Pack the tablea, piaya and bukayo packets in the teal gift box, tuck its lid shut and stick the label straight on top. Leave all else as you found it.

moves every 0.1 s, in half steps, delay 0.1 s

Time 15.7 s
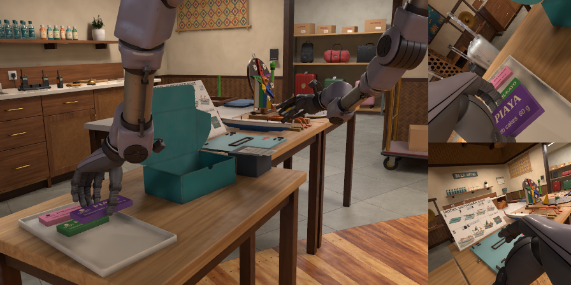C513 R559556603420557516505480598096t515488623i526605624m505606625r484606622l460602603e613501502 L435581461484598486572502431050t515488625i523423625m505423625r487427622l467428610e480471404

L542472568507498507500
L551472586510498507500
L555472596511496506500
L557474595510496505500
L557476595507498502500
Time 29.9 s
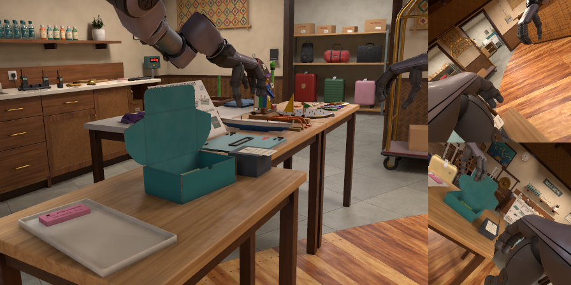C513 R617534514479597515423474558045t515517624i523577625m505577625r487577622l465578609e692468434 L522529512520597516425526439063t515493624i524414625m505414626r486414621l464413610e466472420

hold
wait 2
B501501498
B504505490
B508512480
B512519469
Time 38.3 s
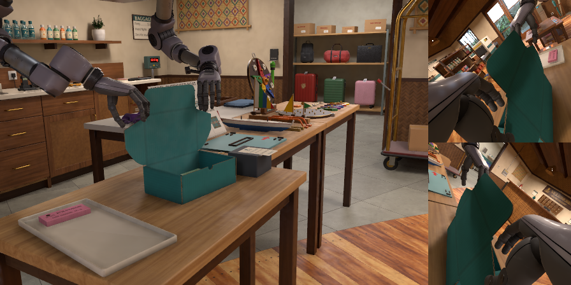C513 R441547527525597505595474519044t515517624i523577625m505576625r487576622l466577609e337476540 L490547584499597474504526596045t515483624i523424625m505423625r487423621l465422610e446484678

R500544500t500511500i499490500m500490500r501490500l502490500 L501544499t500489500i499510500m500510500r501511500l502509500
R500534500t500501500i500499500m500499500r500496500l501495500 L500534500t500499500i500501500m500499500r500505500
R500522500t500506499i500498500m500499500r500496500l501495500 L500522500t500496499i500502499m500499500r500504500l501505500
R501512499500494500500t500499500i500499500m500498500l500499500 L503512500500506500500t501490498i500505499m500502500r500503500l501505500
R504502496500488500500t500503500i500496500m500495500l500498500 L504502499500512500500t501486497i499508499m500506499l501503500
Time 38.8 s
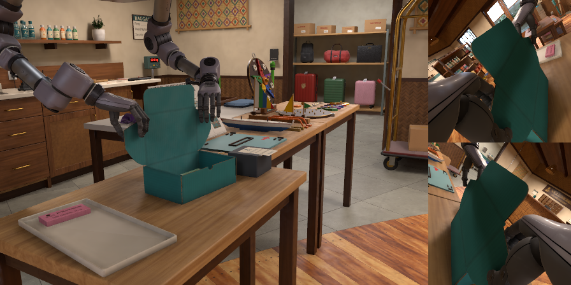C513 R441556527526597506594474521027t515527624i522568625m505569625r488566622l468567609e342481545 L490556584498596474506526596027t515472623i522432625m505429625r488434621l468433610e443488671

R507500493500478500500t500502501i500496500l500499500 L509500495501522501500l500502500
R509500492500470500500t500504500i500499500m500500499r500498500l501497500 L509500492500530500500t500495499i500505499m500503499r500503500l500502500
R512500489500466500500t500509498i500497499m500500499 L512500489500534500500t499496499i499507498m500502500
R513500490500462500500t501513496i500495498m500499499 L512500489500538500500t499495499
R516498491500460500500t500511496 L512500486500540500500t499493498i499507498m500502500r500502500l500502500
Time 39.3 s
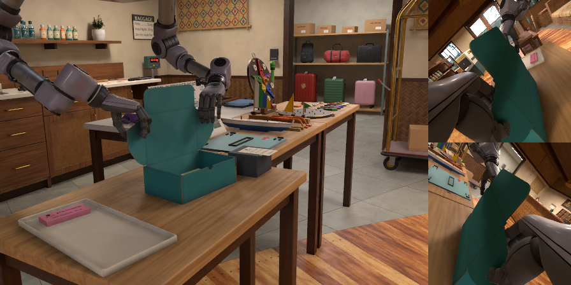C513 R443556526523597511587474543021t516529624i522566625m505566624r488563622l468564609e345485536 L492556582492597475529526592016t517466623i522435625m505435624r488438621l468436610e451492668

R517498492500460500500t500511497i499493499m500497500r500497500l500498500 L509500486500540500500m500502500
R516500493500462500500t499508498i499492499 L509500486500538500500i499508498r500502500l500502500
R517500495501462501500 L508500485500540500500
R516498496501464501500t499508498i499492498m500498500r500498500l500498500 L508500485501536501500m500501500l500501500
R514498498500470500500t499506499i500494499 L506500486501530501500l500501500
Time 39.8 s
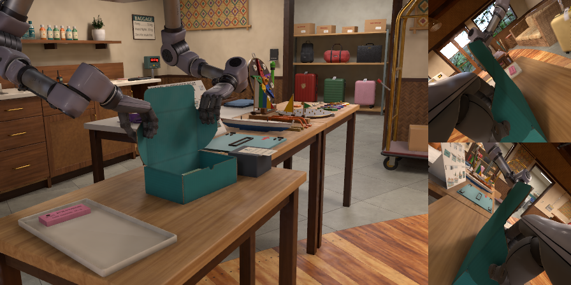C513 R447556524517597519566474571015t517533623i522564625m505563624r488561622l469562609e355494526 L494556579484597479560526576014t517465622i522435625m505437624r488440621l469438610e461500657

R507500499500482500500t498504499i500495499m500499500l500498500 L503500492500518500500t498494499
Rt498501500i500497499m500501500r500499500
Rt498500500 Lt498496499i500507499r500501500l500501500
R500500500t498499500i500498499 Lt498498499i500506499
R503500500t498500500i500496499 L499500499
R510500502501502499500t498505499i500494499m500499500 L500500492500498500500t499494498i499509498m500501500
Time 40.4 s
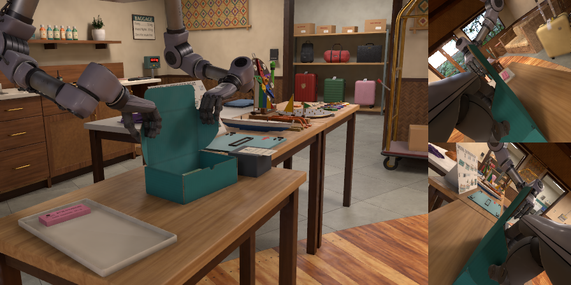C513 R449556524515597521558475577017t516532624i522565625m505562624r488559622l469560609e361497523 L494556577482597482568526569014t516466623i522435625m505438624r488441621l469440610e465502651

R517500503t498511497i499492498m500498500 L499500484t499492498
R522500506499504499500 L498502477500496500500t499490498m500502500r500501500l500501500
R525500509499504499500t500513496i500495498m500497499r500499500l500499500 L495500474500494500500
R525498512500506500500t501510497i500496499r500498500l500498500 L491500473t500490498i500504499m500502500r500502500l500502500
R522498515t502509497 L489498474500496500500t501491497i500504499r500502500l500502500
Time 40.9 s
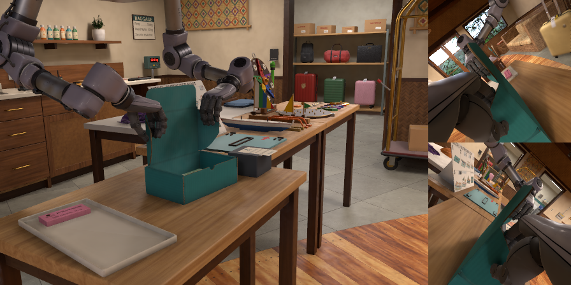C513 R453556525516597520560474576008t514536623i521558624m505560624r488559622l469560609e364499526 L494556573482597481565526571007t514463623i521442624m505440624r488442621l469441610e464503648

R519498515500504500500m500499500 L488498478m500502500r500502500l500502500
R515500513501504501500t502507498i500499500l500499500 L488500484500496500500t501496499r500502500l500502500
R516504502505502506500i500499500r500499500 L499504484504496504500t500501501i500500501
R516508491508500512500t501507498i500499500m500499500r500497499l500499500 L512510483510498510500t501498500
R523514481512500519500i500499500l500499500 L523516478517500515500t502495499i500500501
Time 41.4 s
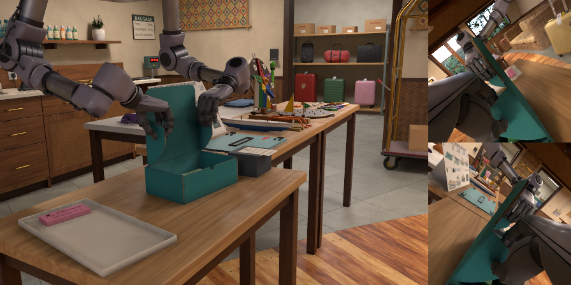C513 R458557528515597521563475573003t515539622i521555623m505558624r488558622l470558609e369501529 L492557568482597482562525574003t514461623i521445623m505442624r488443622l470443610e461504643

R526520478518500525500t501508498i500499500m500498500 L525522477522500520500t502493498i500502499r500502499
R529526475518500527500i500499500l500499500 L529526475526502522500t501492498m500501500
R529530475519500529500 L526532475528502523500t501492497i500502499r500503499
R527536480522500529500i500498500m500499500l500499500 L525536477526500525500t501491497i500503499m500502500l500501500
R523538481520500527500t501508498l500499500 L522538479525500523500l500502500
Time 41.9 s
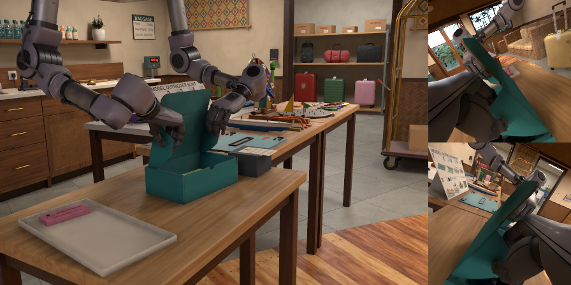C513 R464562523493593535568479570000t515540622i521555623m505557624r488558622l470556609e385505521 L498562562464593502559521578001t515460623i521446624m505443624r488442622l470443610e474506627

R519540482520500527500 L520538484525500523500
R513538482520500525500i500498499r500496498 L519538491522500523500
R509534486518500522500m500498500 L517534495516500520500r500504498
R506530489514500517500 L511530498515500516500i500504499m500502499
R502522493508500512500t501508497i500496498m500497499l500499500 L507522499511500512500l500501500
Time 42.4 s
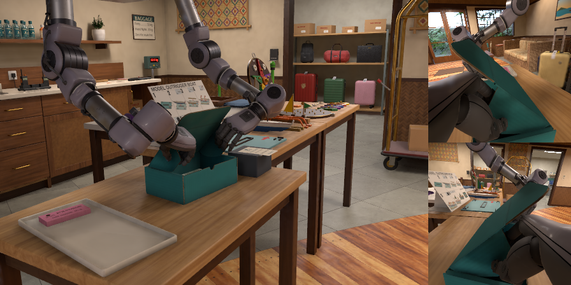C513 R468571518472581552572482567000t515541623i521555624m505557624r488558622l470556609e405505511 L503571559445581520555518582000t515459622i521445624m505443624r488443622l470445610e493502611

R499514496504500507500i500495499r500498499l500498500 L503514500507500507500r500502499
R497508500503500503500 Lt501494499m500501500r500501500
R499504501 Lt501496499i500503499
Lt501494498i500504499
Rt500508497 Lt501492497i500505498r500502499
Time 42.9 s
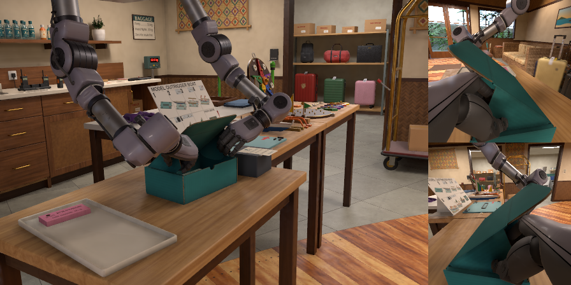C513 R468574517467576556573483566000t516542622i521555625m505556624r488557622l471554609e411504507 L504574559440576524554516582000t515459623i521445624m505444624r488444622l471446610e500498606

Rt500506498i500496498r500499500
Rt500502500i500499500m500499500r500499500 Lt501491497i500506498m500502499l500501500
R500504500t500499500i500501500m500501500r500501500 Lr500501500
R503504497497502500500l500501500
R510500493493502498500t500499500i500501500m500502500r500502500l500502500
R526492478482502492500i500501500r500502500 Lr500502499
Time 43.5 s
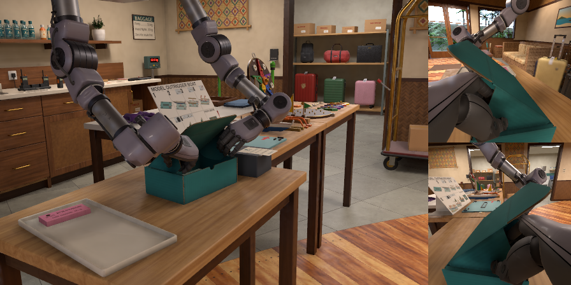C513 R469575516468577554574485566003t516539623i521556625m505557624r488558622l470554609e411504507 L504574559440576524554516583000t515459623i521446624m505444624r488444622l471447610e500498606

R541486464472502491500t500498499i500503500m500504500r500504500l499504500
R534484460472500491500t500497499i500504500l499504500
R518486461475500488500m500503500r500503500
R489488456481502488500t500496501i500503501r500503500l499504500
R467488454486500485500t500496502i500503501m500502501l499506500
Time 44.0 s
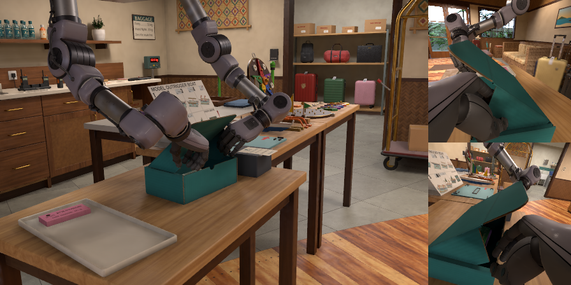C513 R476572506476590536573492568010t516536622i522560625m505561624r488562622l469559609e410504507 L504574559440576524554516583000t515459623i521445624m505445624r488445621l471447610e500498606

R481484463485498478500t500496502
R513480476482498470500t500497501 Lt500491497i499507497r500501500
R547472486479496460500i500501500m500501500
R565460488473494451500
R567454498469492450500
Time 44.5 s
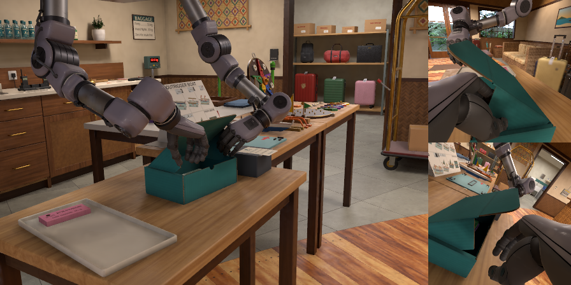C513 R481566498503598519568484571017t515531624i522563626m505563625r488564622l468564609e400504506 L504574559440576524554516583000t515459623i521446624m505445624r488444622l471447610e500498606

R561454509467490451500t500499500
R552452520467490451500
R543450528466488452500
R533450538465488454500
R528452542465488454500
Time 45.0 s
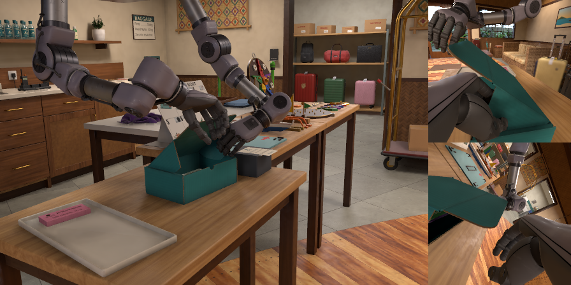C513 R497552501547588492551480584018t515530624i522563626m505563625r488564622l468565609e396506516 L504574559440576524554516583000t515459623i521446624m505445624r488444622l471447610e500498606

R521454546463488455500
R518454546463490458500
R516460543466492464500
R512468536473494471500
R501492524485496484500
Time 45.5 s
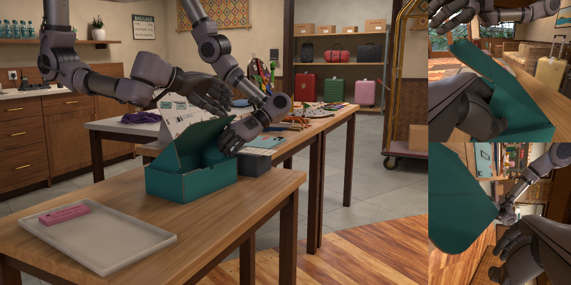C513 R504538513578557473537492592018t515530624i522563626m505563625r488564622l468565609e390506536 L504574559440576524554516583000t515459623i521446624m505445624r488444622l471447610e500498606

R491514517495498494500
R485526514
R485526514
R491516508500500500500
R497506503
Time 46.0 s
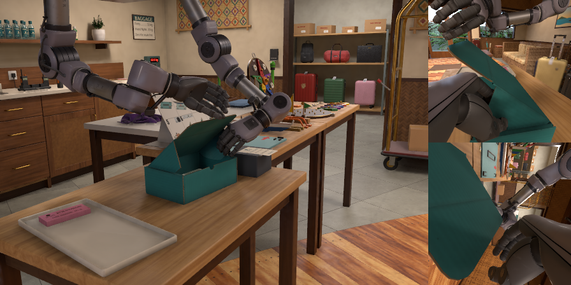C513 R501542517581552472536495593018t515530624i522563626m505563625r488564622l468565609e388505544 L504574559440576524554516583000t515459623i521446624m505445624r488444622l471447610e500498606

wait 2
Lt501493498i500506498m500501500
L501502499t500498499i500502499m500501500r500501500
L506502495499500496500t500501500i500499500m500499500r500499500
L512498486499498490500l500499500
L526492472496498479500t500501500i500499500m500498500r500498500l500498500
